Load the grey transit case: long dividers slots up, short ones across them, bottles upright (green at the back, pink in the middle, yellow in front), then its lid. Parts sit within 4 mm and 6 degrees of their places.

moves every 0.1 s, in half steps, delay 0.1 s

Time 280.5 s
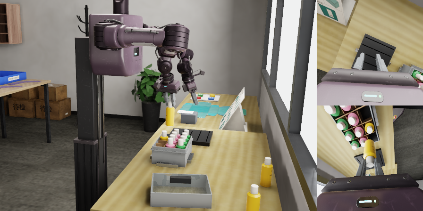C513 R516598662517594530412501547023e516513570 L556608726534594502509499400035e494515782

R490542500500498500500
R494520499
R496504499
hold
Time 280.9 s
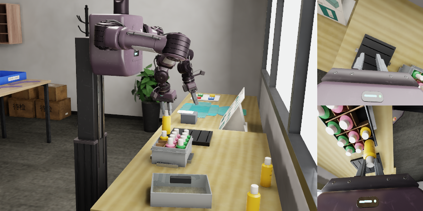C513 R513608663516594530411500545023e517520572 L556608725534594502509499400035e494514782

hold
R500504502
R501512504498498502500
R500520502
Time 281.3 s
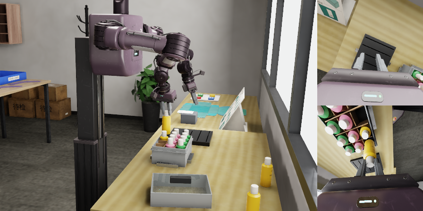C513 R513608663516594530411501545023e517520573 L556608726534594502509499400035e494515782

R498528500
R496542497e497522504
R496556497e497526506
R498560498e495532505
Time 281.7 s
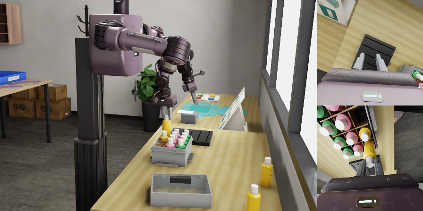C513 R514617664515595529410500544023e517526575 L556608726534594502509499400035e494514782

R498558498e495532505
R498544498
R496530497500500500512
R496520499
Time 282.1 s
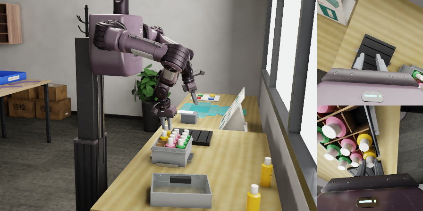C513 R514628664515595529410500544023e516531576 L556608726534594502509499400035e494515782

R498512500
hold
hold
R498500500
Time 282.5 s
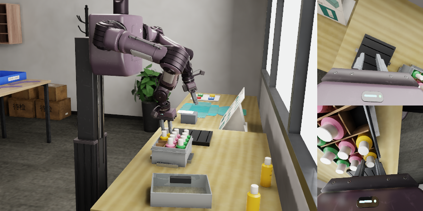C513 R514631664515595529410500544035e515533576 L556608726534594502509499400035e494515782

hold
hold
hold
hold
hold
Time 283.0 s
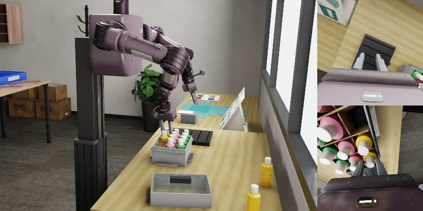C513 R514631664514595529410500544035e515533576 L556608726534594502509499400035e494515782

R498500498
hold
R496498497
R496498497
hold
R498496498
R498480498
R498460498500502498507
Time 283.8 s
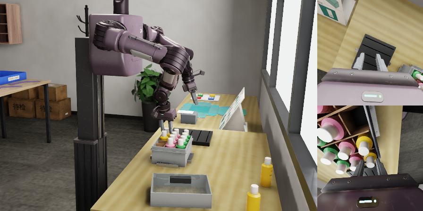C513 R514631664514595529410500544035e515533576 L556608726534594502509499400035e494515782

R506440491500508498500e504466487
R518432481502512498500e500458476
R539452460504516499500e488462453
R559478441504518499500
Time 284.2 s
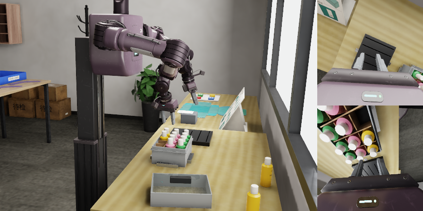C513 R517618661518594529414501550042e516526572 L556608726534594502509499400035e494514782

R571490431502518498500
R576498426502520498500
R578500426505520497500e468484450
R576498426503520496500
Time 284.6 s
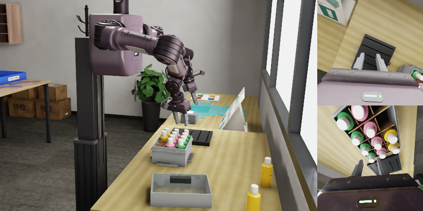C513 R534616645523593529422500563042e509522559 L556608725534594502509499400035e494514782

R576498428503520496500
R576498428503520496500
R576498426503520496500e480492476
R578498424503520496500e486492485
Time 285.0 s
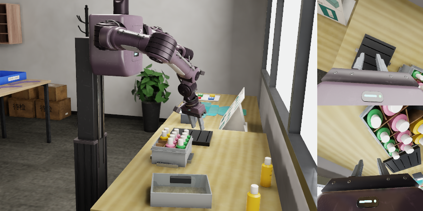C513 R551616629529592526433500574042e502519550 L556608726534594502509499400035e493515782

R578500424503522496500e488500488
R576498426503520496500e493500493
R574498426503520496500e498498498
R576498424503520496500
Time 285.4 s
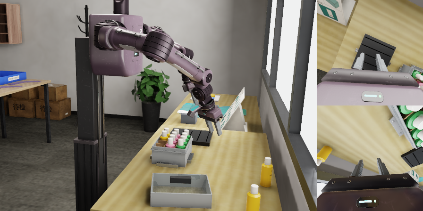C513 R569616612535591523445500584042e499518547 L556608726534594502509499400035e493515782

R576498426503520496500
R574498426501522496500
R576500426501522496500
R576502424501520494500e522508524
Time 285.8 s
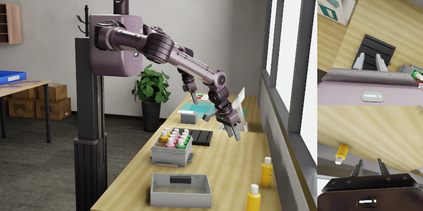C513 R587616596541589518460500592042e500520547 L556608726534594502509499400035e493515782

R574502426501520494500
R574504426501520494500
R572512427501520496500
R564516434501518496500
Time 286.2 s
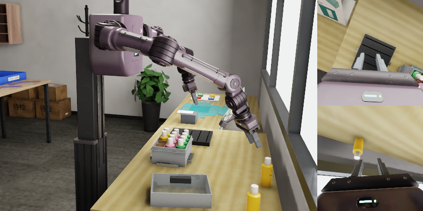C513 R604618579546588513474500597042e505522553 L556608725534594502509499400035e493515782

R544518455501514496500
R523518476500510498500
R506510489
R499502496
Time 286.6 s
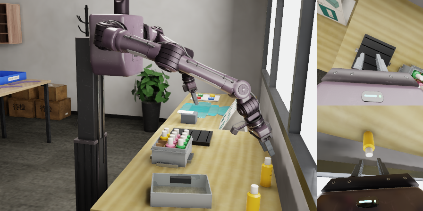C513 R614622570548587509483499599042e510529563 L556608726534594502509499400035e493515782

hold
hold
hold
hold
hold
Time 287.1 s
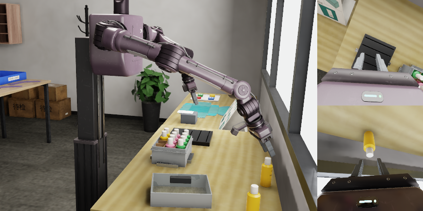C513 R614622570549587509483499599042e511529564 L556608726534594502509499400035e493515782

R494498501
hold
hold
hold
R496510497500500498500
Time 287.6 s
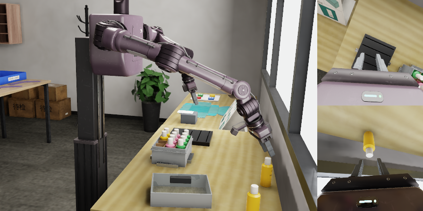C513 R613622570549587509484499599042e510529563 L556608726534594502509499400035e493515782

R496524497
R496530499
R496530499498500500478
R496524499
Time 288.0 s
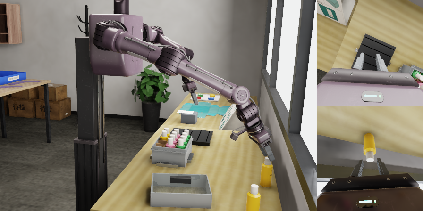C513 R614629570549587508483500599042e511534567 L556608726534594502509499400035e493515782

R496516499500500498500
hold
R494500499
hold
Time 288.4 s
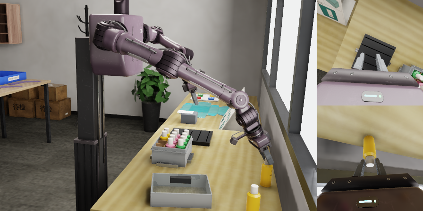C513 R614631570550586508483500599025e511536569 L556608726534594502509499400035e493515782

hold
hold
R494498499500500500495
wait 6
R492476499500494500500
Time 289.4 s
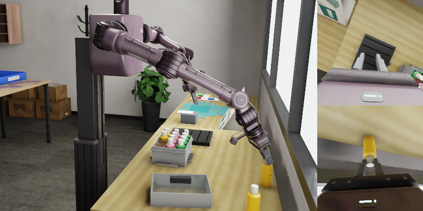C513 R614631570550586508483500599023e511536569 L556608726534594502509499400035e493515782

R490452500500488500500
R487422504500478500500e497444461
R480404513500468500500e491432456
R466398518500464500500e480430452
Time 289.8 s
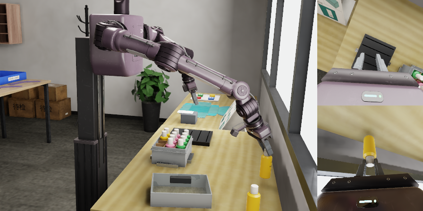C513 R612619571548586514471501596023e509528561 L556608725534594502509499400035e493515782

R451402526502462500500e472434450
R435416533502462500500e464442451
R422430541500462500500e457452454
R411448547500460500500e456462460
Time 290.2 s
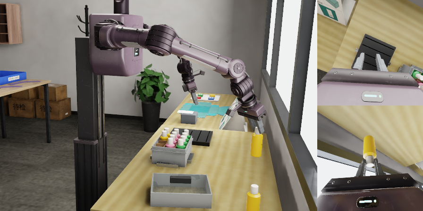C513 R600600578542586527445500584023e502513549 L556608726534594502509499400035e493514782

R404464550500460500500e456472464
R400480551500462500500e457478468
R398490551502462500500
R397494553502462500500
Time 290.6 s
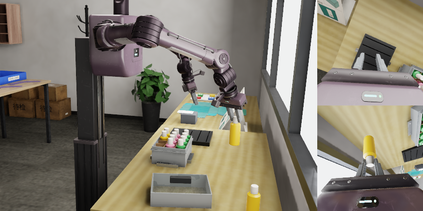C513 R580593589533587538423501564023e491506539 L556608726534594502509499400035e493515783

R395498553500462502500
R396498551500462500500e472490485
R396498551500462500500e476488488
R398498551500462500500e479496490
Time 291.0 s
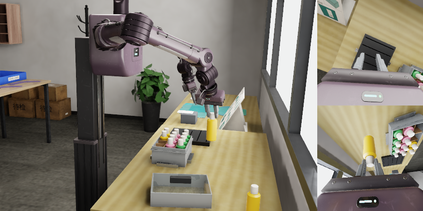C513 R557593601521587546408501540023e482504534 L556608725534594502509499400035e493515782

R396500551500462500500e483500493
R398498549500462500500e489496496
R398498549500462500500e494496499
R396500549500462502500e500498500
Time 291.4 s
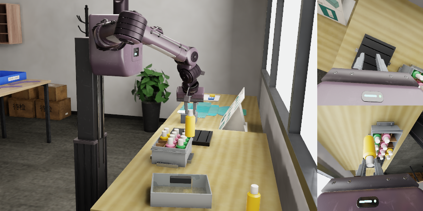C513 R535593612507587549401501511023e477503532 L556608725534594502509499400035e493515782

R398498547502462502500e506496503
R403500546502464500500e511494506
R407510543500466500500
R427538532500468500500
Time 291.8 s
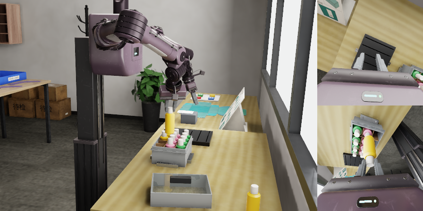C513 R513594623492587549402501483023e478502532 L556608725534594502509499400035e494514782

R452560520500470500500
R474558508500476500500
R488544500500484500500
R496522499500492500500
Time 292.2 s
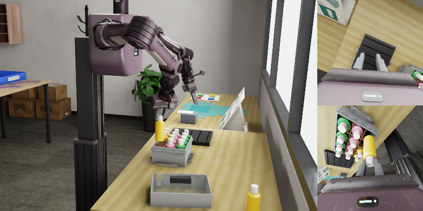C513 R504605627482587546407500463023e486507536 L556608726534594502509499400035e494514782

hold
hold
hold
hold
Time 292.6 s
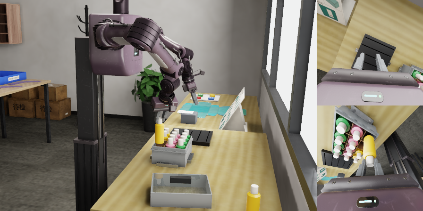C513 R503607627481587546408500461023e488508537 L556608726534594502509499400035e494514782

R498498498
R500498498
R500498498
hold
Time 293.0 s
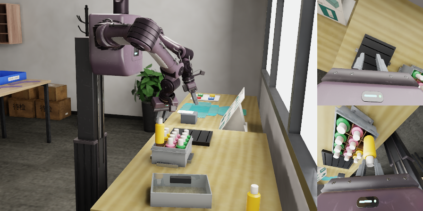C513 R504607627481587546408500461023e488508537 L556608726534594502509499400035e494514782

hold
R496508501
R496516501
R498520502
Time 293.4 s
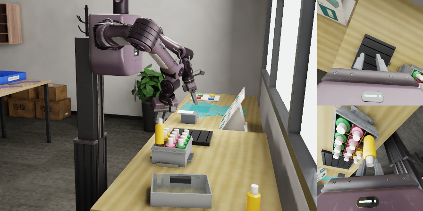C513 R504608627481587546408500461023e488508538 L556608726534594502509499400035e494514782

R498526500
R496542497e506538503
R498556498e505544505
R496560499e514538513
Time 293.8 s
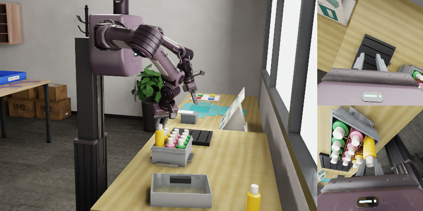C513 R504617627481587546408500461023e490514538 L556608726534594502509499400035e493515782

R498558500
R496546497e501538506
R498532498500500500512e494534501
R496520497
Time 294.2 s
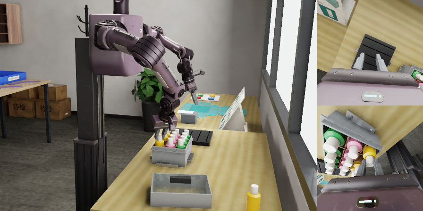C513 R504628627481587546408500461023e492522541 L556608726534594502509499400035e493515782

R498512500
hold
hold
R496500499
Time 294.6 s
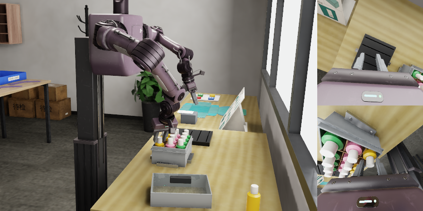C513 R504631627480587546408500461035e492525541 L556608726534594502509499400035e494514782

hold
hold
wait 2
R498480498
R501462496500500498507
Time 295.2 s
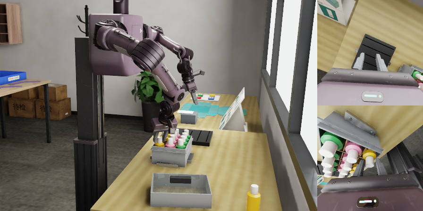C513 R503630627480587546408500461035e492525541 L556608726534594502509499400035e494514782

R509456483496496497500
R516458464492490497500
R535470439489486494500
R549486417485482491500
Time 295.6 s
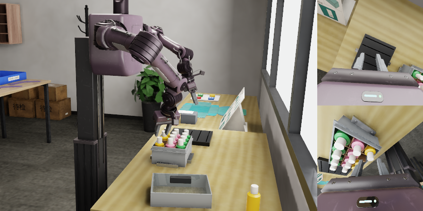C513 R507621622481589541410501456042e490519539 L556608726534594502509499400035e494514782

R555496406483480491500
R557500404483480491500e511466506
R557502406484480489500e511472508
R557502406484480489500e504492501
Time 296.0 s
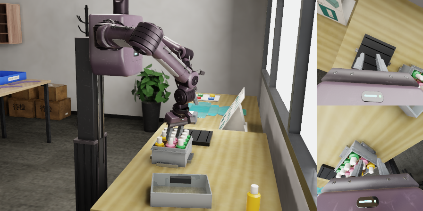C513 R520620601482595527418501443042e490511538 L556608725534594502509499400035e494515782

R557500406484480487500e500496500
R557500406484480487500e505494505
R559500407486480487500e502502498
R559502407486480485500
